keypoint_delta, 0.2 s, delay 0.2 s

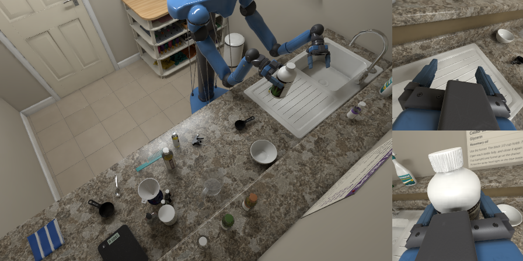R 429 855 810, 72 18 -67, -68 0 -73, 90. L 720 982 1038, 3 50 -87, -100 0 -4, 94. Base. Camera 1215, -4 86 52, 100 4 0

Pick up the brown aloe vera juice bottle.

R498499499496500497503500505 L498499499500501500500500500 B500460500
